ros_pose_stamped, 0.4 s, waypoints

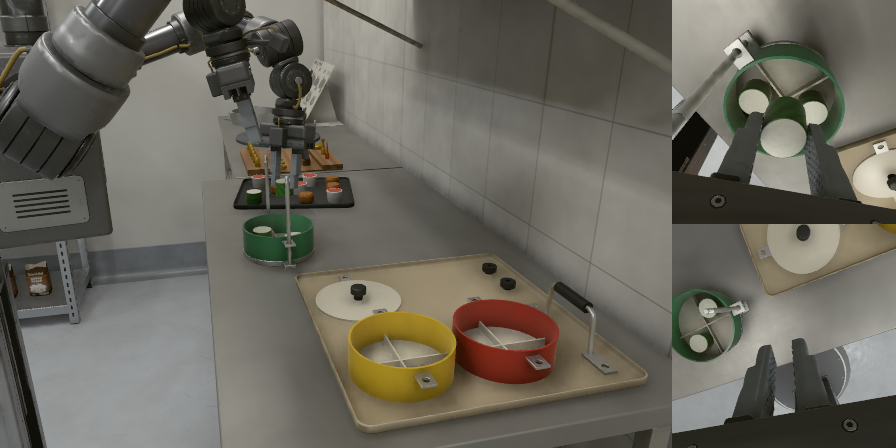R 372 -122 293, 23 -7 -97, -28 -96 0, 16. L 483 75 147, -13 -11 -99, 64 -77 0, 35. Base. Camera 133 -1055 484, 36 87 -35, 92 -38 0
right_pose: {position: {x: 0.3724, y: -0.1218, z: 0.2929}, orientation: {x: 0.983, y: -0.140, z: 0.121, w: 0.016}}
right_gripper: {position: 0.0155}
left_pose: {position: {x: 0.4834, y: 0.0746, z: 0.1475}, orientation: {x: 0.937, y: 0.339, z: -0.080, w: 0.029}}
left_gripper: {position: 0.0354}
base: {forward: 0.0000, left: 0.0000, turn_left: 0.000}

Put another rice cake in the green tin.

right_pose: {position: {x: 0.3725, y: -0.1212, z: 0.2929}, orientation: {x: 0.983, y: -0.139, z: 0.122, w: 0.016}}
left_pose: {position: {x: 0.4278, y: 0.0193, z: 0.1495}, orientation: {x: 0.918, y: 0.386, z: -0.080, w: 0.034}}
left_gripper: {position: 0.0344}
base: {forward: 0.0001, left: 0.0000, turn_left: -0.001}
